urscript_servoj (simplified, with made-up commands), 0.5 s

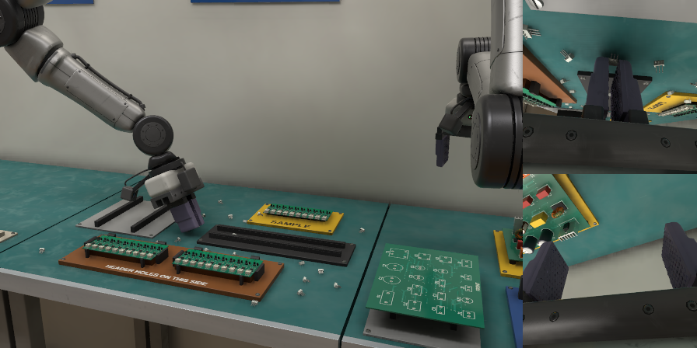R joints -31 4 -3 138 -1 -99 20, 215 -239 953, 13 -4 -99, 26 97 0, 94. L joints -6 62 -72 115 34 -32 -41, 94 242 823, -7 -43 -90, 99 -16 0, 7. Torso joints 541. Base. Camera -724 -172 1186, 91 31 -28, 32 -95 0
right: servoj([-0.5448, 0.0742, -0.0502, 2.4032, -0.0106, -1.7321, 0.3452])
right: rq_move(0)
left: servoj([-0.1006, 1.0774, -1.2486, 1.9992, 0.5909, -0.5574, -0.7232])
left: rq_move(235)
set_torso([0.541])
set_base([0.000, 0.000, 0.0000])

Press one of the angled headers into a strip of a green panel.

left: servoj([-0.4435, 1.1349, -0.9845, 2.1430, 0.2022, -0.6155, -0.1896])
left: rq_move(239)
